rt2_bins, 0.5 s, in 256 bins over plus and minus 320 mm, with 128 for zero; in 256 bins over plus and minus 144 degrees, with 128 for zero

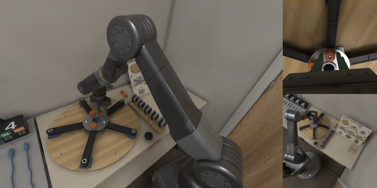R 585 243 64, -1 0 -100, -76 -65 0, 37. Base. Camera 14 311 641, 69 -39 -61, -43 -90 9

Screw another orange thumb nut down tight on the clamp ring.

0 129 112 140 130 129 151 169 128 128 128
